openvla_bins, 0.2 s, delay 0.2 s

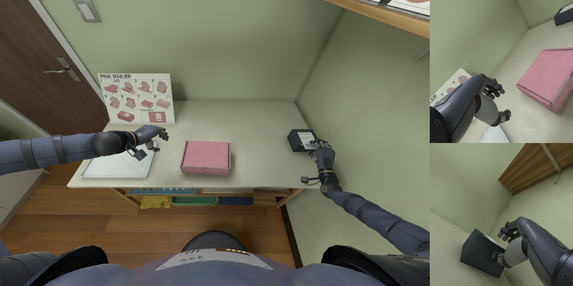R 494 23 733, 9 -40 91, 5 -91 -40, 34, tips 15 22 125, 21 72 125, 4 71 125, -13 72 122, -27 74 110. L -234 3 625, 12 42 90, -46 83 -32, 40, tips 15 -20 124, 21 -75 125, 4 -74 125, -13 -75 122, -27 -77 109. Base. Head 0 52. Camera 1450, 0 -62 -79

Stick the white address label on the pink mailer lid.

128 128 128 128 128 128 76 128 132 128 128 126 128 128 125 128 129 125 128 128 125 128 128 128 128 128 128 128 105 128 128 128 128 128 128 128 128 128 128 128 128 128 128 128 128 128 128 128 128
